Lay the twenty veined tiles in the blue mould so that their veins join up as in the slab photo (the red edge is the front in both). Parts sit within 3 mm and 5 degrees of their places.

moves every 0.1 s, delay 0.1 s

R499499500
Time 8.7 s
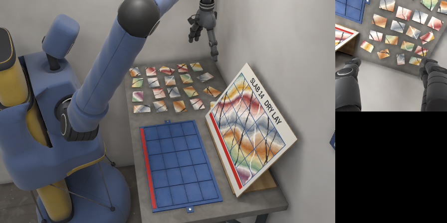C543 R538692553500600499457501590152t500408677i515590678m485590678e477609458

B497500495
R498499501 B489500482
B479501465
B471501451
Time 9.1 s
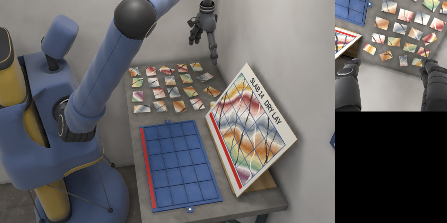C543 R537693546499600499460501592152t500408677i515590678m485590678e473609455

B465502441
B461502435
B461502435
B465502441
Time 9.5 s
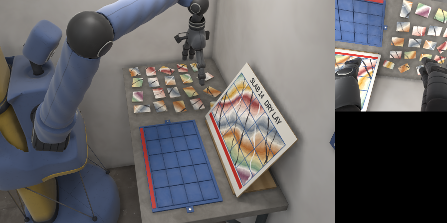C543 R523692509500600500477500597152t500408677i515590678m485590678e447609432

B470501451
B480500467
R501500501 B490500483
hold
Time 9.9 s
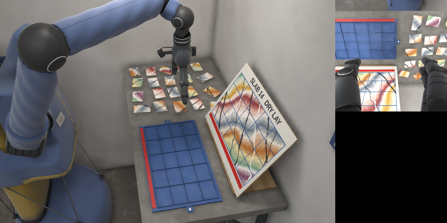C543 R510692485500600500490500600152t500408677i515590678m485590678e422609418

hold
hold
hold
R498498501 B500500500
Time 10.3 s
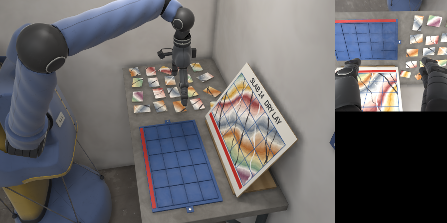C543 R510692485500600500490500600152t500408677i515590678m485590678e420609417

R499500501
Re504500497
R499499501e505498496
Re506496495
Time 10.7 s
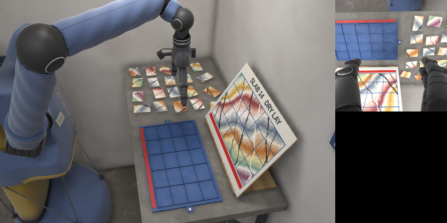C543 R510692485500600500490500600152t500408677i515590678m485590678e420609416

Re506496494
Re507495493
Re508494492
R499499501e508493491
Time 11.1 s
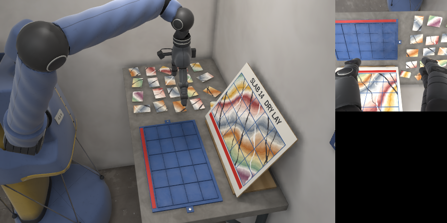C543 R510692485500600499490501600152t500408677i515590678m485590678e422606414

R499500501e509493491
Re510492491
Re510491490
Re510491490
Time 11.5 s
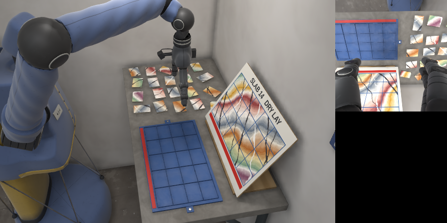C543 R510693485500600499490501600152t500408677i515590678m485590678e425602411

Re510491490
Re511490491
Re511489491
Re511489491
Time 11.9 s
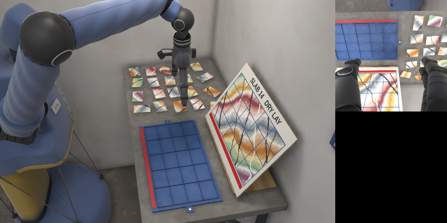C543 R510693485500600499490501600152t500408677i515590678m485590678e429597408

Re511490492
Re511490492
Re511490493
R499499501e511490493
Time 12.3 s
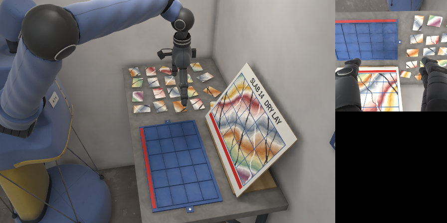C543 R510693485500600499490501600152t500408677i515590678m485590678e433592405

Re511490494
Re510489494
Re510490494
Re510490494
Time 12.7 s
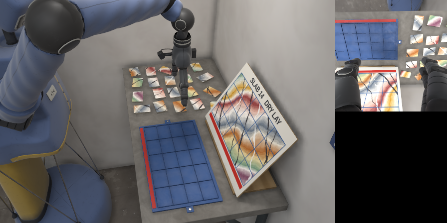C543 R510693485500600500490500600152t500408677i515590678m485590678e437586403

Re511490495
R499498501e511490496
Re510490496
Re510489496
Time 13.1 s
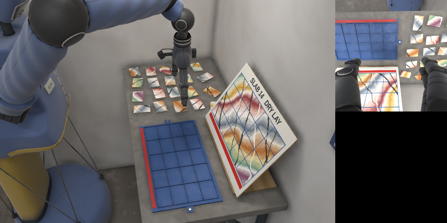C543 R510693485500600500490500600152t500408677i515590678m485590678e441581401

Re510491496
Re508493497
Re506494497
Re506496498
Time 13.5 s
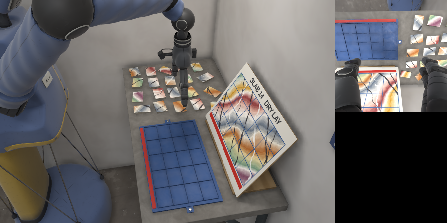C543 R510693485500600500490500600152t500408677i515590678m485590678e444576400

Re505497498
R499498501
Re504499498
hold
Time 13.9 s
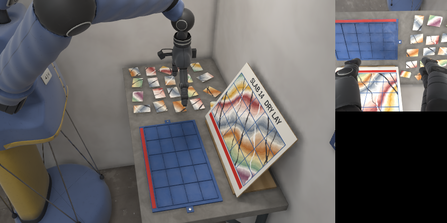C543 R510693485500600500490500600152t500408677i515590678m485590678e446574400

hold
hold
hold
hold
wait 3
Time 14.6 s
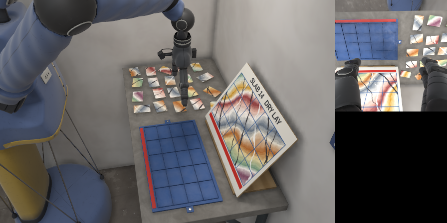C543 R510692485500600500490500600152t500408677i515590678m485590678e446574400

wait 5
Rt500503500i500497500m500497500e504504498
R500498503500498500500t500512500i500489500m500489500e508509496
R501499505500495500500i500488500m500488500e512512497
R503499509500491500500t500510499i500489499m500489499e511509503
R504500512500488500500t500508499i500490499m500490499
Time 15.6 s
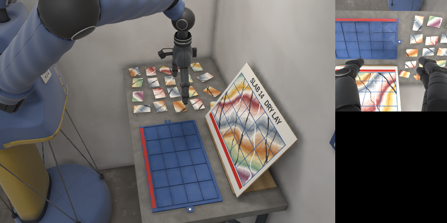C543 R511692486500600500487500599139t500418677i515580679m485580679e449576399

R504501514500486500500t500507500i500489500m500489500
R505504514500485500500t500506500i500488500m500488500
R506509514500485499500t500506500i500488500m500488500
R506513514500485499500t500507500i500488500m500488500e516511509
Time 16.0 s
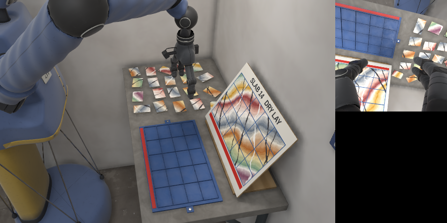C543 R513694491499600500467500594117t500427677i515567678m485567678e452577404

R505515514500485500500t500508500i500488500m500488500e521518506
R506516514500485500500t500509500i500488500m500488500e519517507
R506517514500485499500t500509500i500488496m500488496e515511511
R505516515500485499500t500509500i500488491m500488491e512507513
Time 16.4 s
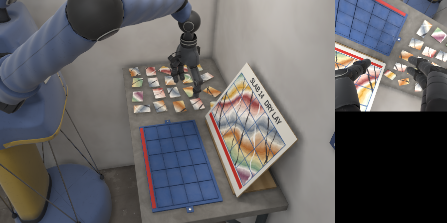C543 R517701496499600500446500584094t500436677i515552678m485552678e459582408

R505516515500485499500t500509500i500487484m500487484e512507513
R505516514500486500500t500509500i500495493m500495493e512508513
R506516514501486500500t500511494i500496493m500496493e512508513
R506517514501485500500t500512489i500498495m500498495
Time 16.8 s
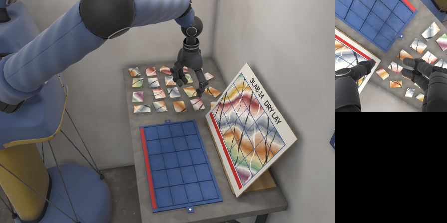C543 R519708502500600499429500570067t500447677i515537665m485537665e464584415

R505517513500485499500t500512485
R505516514500485499500t500510491i500498498m500498498
R506516514500485499500t500508500i500494498m500494498
R506517515501485499500t500499501i500501500m500501500e515516511
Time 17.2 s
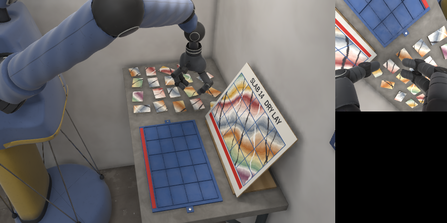C543 R522716508500600499415500552049t500463663i515534660m485534660e469587421

R506516515501485500500t500499496i500501500m500501500e517522506
R505516513500485500500t500498496i500503501m500503501e516520508
R506517514500485499500t500499497e512513513
R505517515500485499500t500500498i500501500m500501500
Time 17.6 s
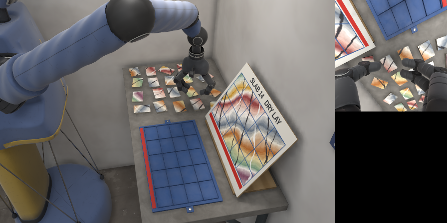C543 R526724514499600500405499531047t500464660i515534660m485534660e475594426

R505516514500485499500
R506516513500485499500t500500499
R505516512501485500500
R504516510501485500500e511517507
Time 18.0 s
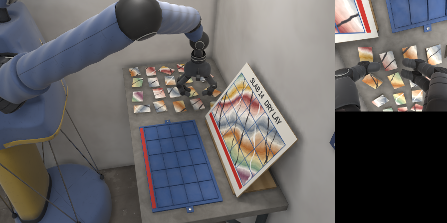C543 R529732520500600499400500508048t500464659i515534660m485534660e479597434

R503516507500486499500e513522502
R501515505500487499500e511518502
R499513504500488499500
R499509502500491499500
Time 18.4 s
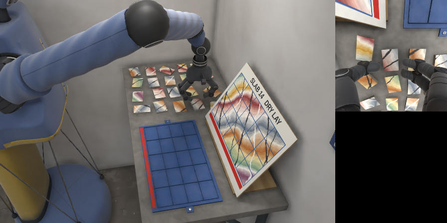C543 R530740523500600500401500486048t500464659i515534660m485534660e483603436

R499506501500493500500
R499503501500496500500
hold
R499500500
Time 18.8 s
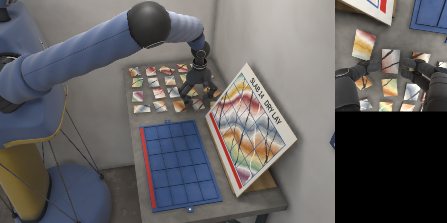C543 R530743523500600500403500475048t500464659i515534660m485534660e484605437

hold
hold
hold
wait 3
R498497502
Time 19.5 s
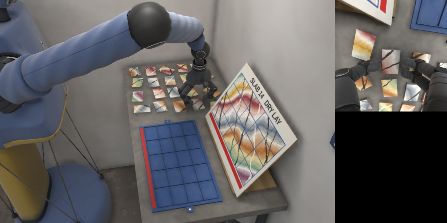C543 R530743523500600500403500475048t500464659i515534660m485534660e484605437

hold
hold
hold
R499505502
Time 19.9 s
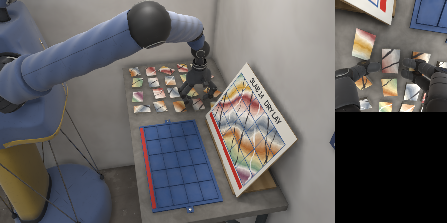C543 R530743523500600500403500475048t500464659i515534660m485534660e484604437

R499511503
R499512502
R499509501
R499504501
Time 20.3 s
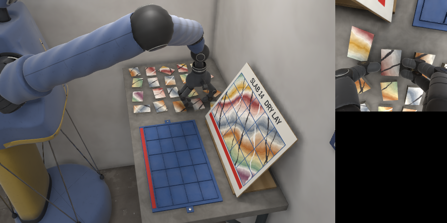C543 R530748524500600500403500475048t500464659i515534660m485534660e486607438

hold
hold
Rt500504500i500496500m500496500
Ri500495500m500495500
Rt500504500i500495500m500495500
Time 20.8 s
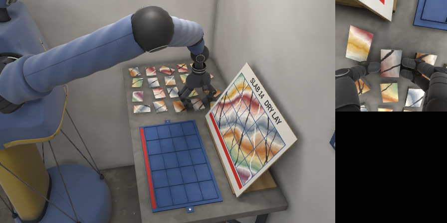C543 R530748524500600500403500475045t500466659i515533660m485533660e486608438

Rt500501500i500495500m500495500
Rt500502500i500499500m500499500
Rt500505498i500497498m500497498
Rt500509497i500495498m500495498
hold
R498498501t500509497i500493498m500493498
R498493501
R498487500
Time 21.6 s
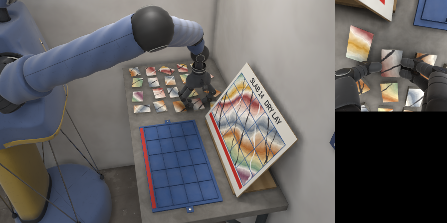C543 R530748524500600500403500475041t500467659i515531660m485531660e486608438

R494478495
R487473489e489484485
R476478480500501500500e487484475
R467488471e487490467
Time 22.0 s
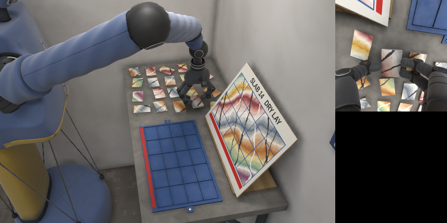C543 R528740522500600500403500475041t500467659i515531661m485531661e483603434

R462495465500501501500e487495460
R459498462500502501500t500505499i500496499m500496499e485496458
R458500463t500498503i500499502m500499502e485497460
R473499477t500500503i500497502m500497502
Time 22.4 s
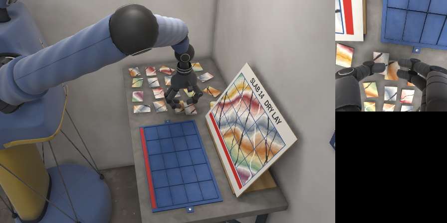C543 R512738507501600501403501477026t500476656i515524658m485524658e476598417

Rt500501502i500497502m500497502
Rt500504500i500495500m500495500
R499499501500500500500t500505500i500495500m500495500
Rt500504500i500495500m500495500
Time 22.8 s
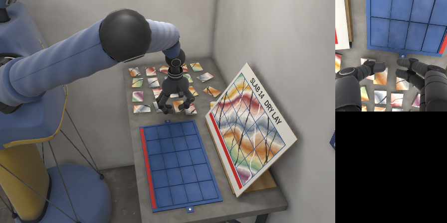C543 R505738501500600501403500478021t500477659i515521660m485521660e473597411

Rt500503500i500495500m500495500
Rt500491500i500510500m500510500
R500498502t500483500i500518500m500518500
hold
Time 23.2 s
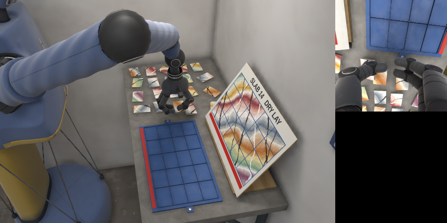C543 R505737501501600501403501478016t500479659i515517660m485517660e473597410

hold
hold
hold
hold
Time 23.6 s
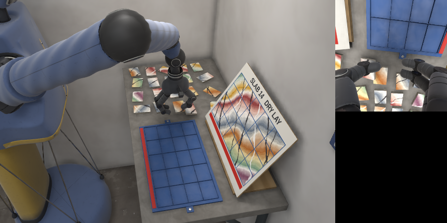C543 R505737501500600501403501478048t500464659i515534660m485534660e473597410

hold
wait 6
R496499503500502500500
R492499504500506500500
R482499508500515500500
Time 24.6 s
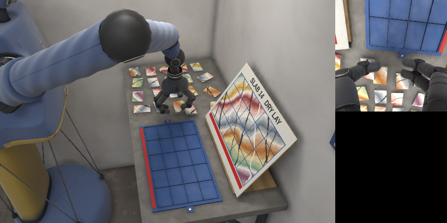C543 R504737502500600501402501480048t500464659i515534660m485534660e473598410

R471498512500525500500
R463499515499531501500e512521497
R460499517499534501500e517530497
R461500516500535501500e512519503
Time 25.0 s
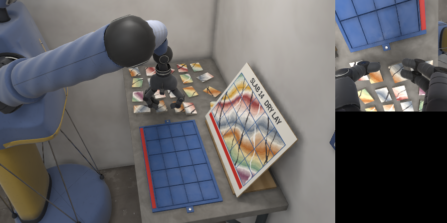C543 R491737507501600500402501519048t500464659i515534660m485534660e475601410

R461499517500536501500e508507510
R463499516500536501500e506503513
R467501514500537501500e506504512
R472502512500538501500e507506511
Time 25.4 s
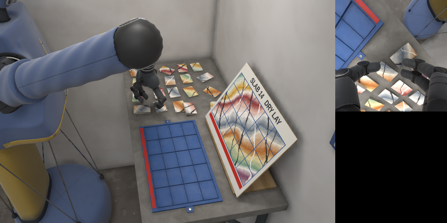C543 R475737514501600500426500567048t500464659i515534660m485534660e479605415

R479505508500538501500e507509508
R487509505500537501500e508512505
R493511503500530501500e507513502
R497509502500522501500e505510500
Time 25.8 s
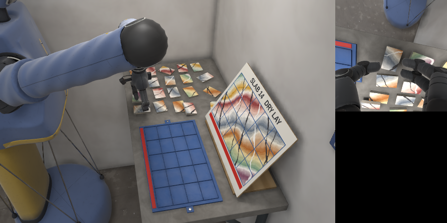C543 R468740517500600500474500597048t500464659i515534660m485534660e482608420

R498507501500514500500
R498503501500507500500
hold
hold
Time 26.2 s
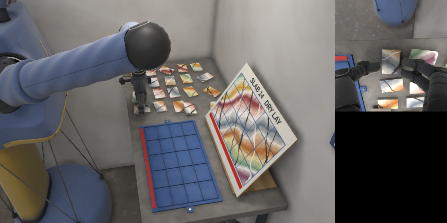C543 R467743517500600500492500600048t500464659i515534660m485534660e484611421

hold
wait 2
R500505500
R501511500500499500500
R500512501
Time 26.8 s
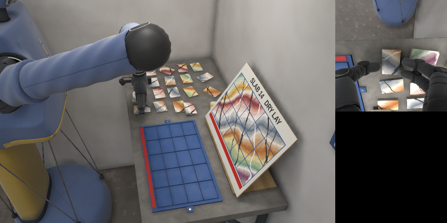C543 R468745517500600500492500600048t500464659i515534660m485534660e484612421

R499509501500499499500
R499505501
hold
hold
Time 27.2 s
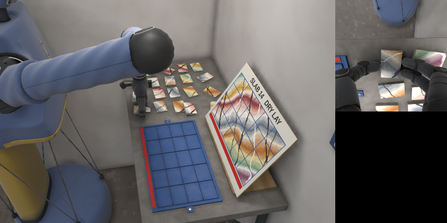C543 R468749517500600500490500600048t500464659i515534660m485534660e486615422

hold
Rt500505500i500496500m500496500
hold
Ri500495500m500495500
Ri500499500m500499500
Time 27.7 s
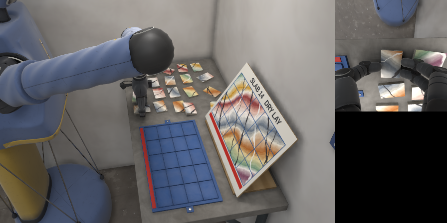C543 R468749517500600500490500600042t500467659i515531661m485531661e486615422

Rt500504499i500498499m500498499
Rt500505498
R499496500i500497499m500497499
R499490501
R500482497500498500500i500497499m500497499
R502475489500493500500t500505498i500496499m500496499e487485479
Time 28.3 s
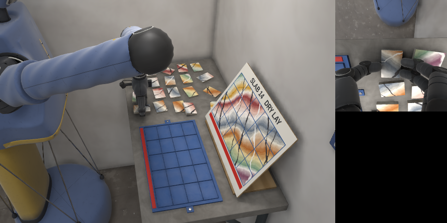C543 R468747516500600500490500600042t500467659i515531660m485531660e485614421

R505476476500486500500e482486467
R510484462500479500500e479493454
R513492452499473500500t500507497i500495498m500495498e478502445
R515496447499470500500e476507442
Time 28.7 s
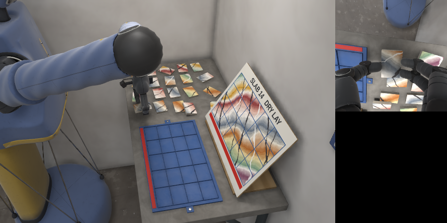C543 R470738506500600500470500595041t500467659i515531661m485531661e478608407

R515499445499468500500e473508443
R515499445499468500500t500508497i500494498m500494498e471510444
R515498446499468500500e469511447
R514498449499467499500e469510453
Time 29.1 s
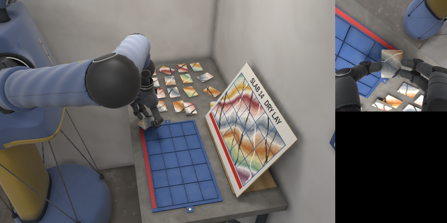C543 R477738482500600501430499571041t500468659i515531661m485531661e466611382

R512499455499466499500e472510460
R509500467499467499500e480509473
R506502478499468499500e487507483
R503506489499471499500
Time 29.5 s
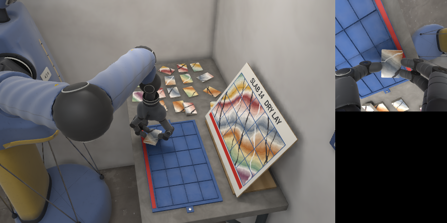C543 R482738462500600501404499528041t500468659i515531661m485531661e453616365

R501509496499475499500
R499509499499480500500
R499506500499487500500
R499503501499493499500
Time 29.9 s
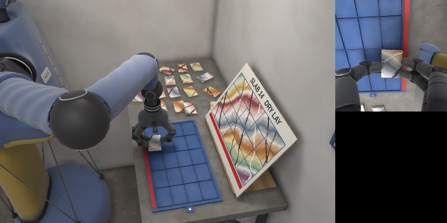C543 R483742459500600500401500489041t500468659i515531661m485531661e453618363

hold
hold
R499498501500500500500
hold
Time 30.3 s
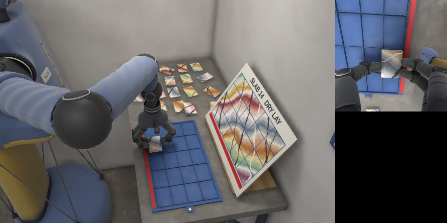C543 R483743459500600500401500483041t500468659i515531661m485531661e453619363

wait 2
R498500501
R497501502
R497503502
R498504501e500503498
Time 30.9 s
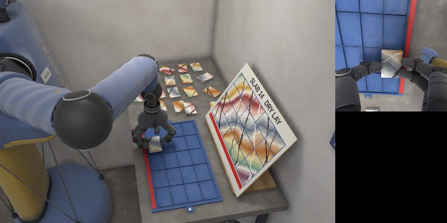C543 R483744459500600500401500483041t500468659i515531661m485531661e454619363

R499505501e500503498
R499504501e501505498
R499503501e501505498
R499501501e499503496
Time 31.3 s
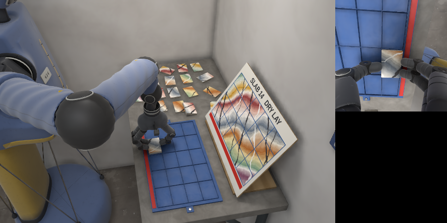C543 R482746459500600500401500483041t500468659i515531661m485531661e455620364

R499500501
hold
hold
R499498501
hold
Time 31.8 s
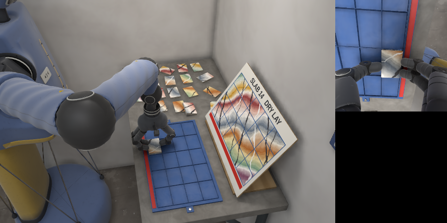C543 R482747459500600500401500483041t500468659i515531660m485531660e455620364

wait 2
R499499501t500505498i500496499m500496499
Rt500501500i500499500m500499500
Rt500499500i500501500m500501500
Rt500497500i500503500m500503500
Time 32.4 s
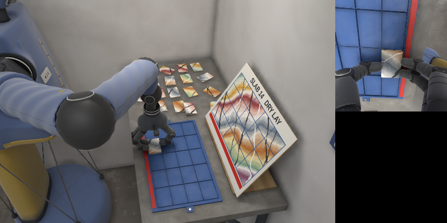C543 R482747459500600500401500483041t500467659i515531661m485531661e455620364

Rt500496500i500504501m500504501
Ri500503500m500503500
hold
Rt500500499m500500499
R499497501i500500499
